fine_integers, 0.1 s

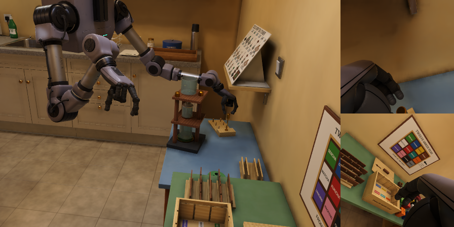R 430 -367 415, 7 -30 -95, 100 -4 8, 90, tips 15 -5 124, 25 99 125, 5 99 125, -11 40 66, -27 38 59. L 644 433 147, 15 -25 -96, -85 -53 0, 31, tips 15 -24 125, 23 -70 125, 5 -69 125, -11 -40 66, -27 -37 59. Base. Camera 904 -1112 792, -34 85 -40, 92 39 5
43042,-36686,41530,20827,19694,-2294,8959,1451,-548,12449,2528,9900,12549,500,9921,12514,-1129,3993,6594,-2708,3777,5948,64356,43312,14718,25920,-14429,3888,3056,1496,-2394,12469,2250,-6966,12544,500,-6933,12479,-1130,-4001,6575,-2700,-3739,5910,0,0,0

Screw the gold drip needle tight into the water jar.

43059,-36669,41534,20829,19697,-2285,8958,1471,-483,12453,2489,9887,12546,500,9939,12514,-1137,4023,6559,-2738,3781,5899,64291,43275,13051,25979,-14475,3948,3085,1499,-2385,12468,2262,-6883,12543,500,-6936,12476,-1156,-4059,6537,-2738,-3719,5837,-1,-4,0
